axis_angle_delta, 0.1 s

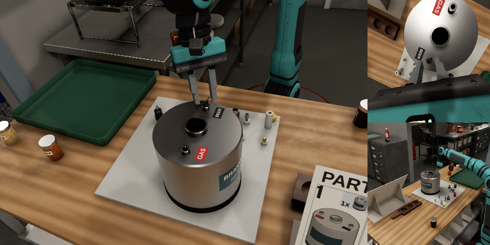R 699 12 239, 19 23 -96, 76 -65 0, 29. Base. Camera 1112 295 652, -54 -47 -70, -57 82 -11

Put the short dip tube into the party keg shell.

position: -1.4 0.2 2.5; rotation: -0.35 0.29 0.89 3.4; gripper: 3.2
